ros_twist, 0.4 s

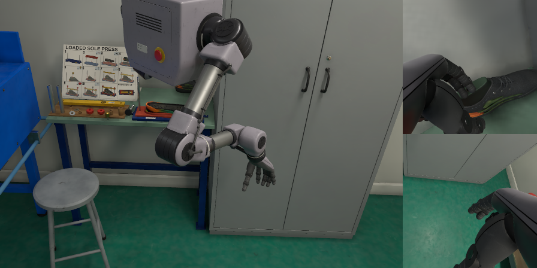R 142 -299 848, -28 -9 -96, 96 6 -29, 96, tips 15 -12 123, 26 105 124, 5 106 125, -16 106 122, -40 102 103. L 577 543 915, 12 -4 -99, -73 -68 -6, 42, tips 15 -18 124, 23 -76 126, 5 -75 125, -11 -40 66, -27 -37 60. Base. Camera -769 -889 1691, 62 59 -51, 71 -71 4

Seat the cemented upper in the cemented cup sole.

right_twist: {linear: {x: 0.000, y: 0.000, z: 0.000}, angular: {x: 0.00, y: 0.00, z: 0.00}}
right_gripper: {position: 0.096}
right_thumb: {thumb_x: 0.000, thumb_y: 0.000, thumb_z: 0.000}
right_index: {index_x: 0.000, index_y: 0.000, index_z: 0.000}
right_middle: {middle_x: 0.000, middle_y: 0.000, middle_z: 0.000}
right_ring: {ring_x: 0.000, ring_y: 0.000, ring_z: 0.000}
right_little: {little_x: 0.000, little_y: 0.000, little_z: 0.000}
left_twist: {linear: {x: 0.108, y: 0.050, z: -0.005}, angular: {x: -0.23, y: -0.22, z: 0.04}}
left_gripper: {position: 0.042}
left_thumb: {thumb_x: 0.000, thumb_y: 0.000, thumb_z: 0.000}
left_index: {index_x: 0.000, index_y: 0.000, index_z: 0.000}
left_middle: {middle_x: 0.000, middle_y: 0.000, middle_z: 0.000}
left_ring: {ring_x: 0.000, ring_y: 0.000, ring_z: 0.000}
left_little: {little_x: 0.000, little_y: -0.003, little_z: 0.000}
cmd_vel: {linear: {x: 0.000, y: 0.000}, angular: {z: 0.000}}
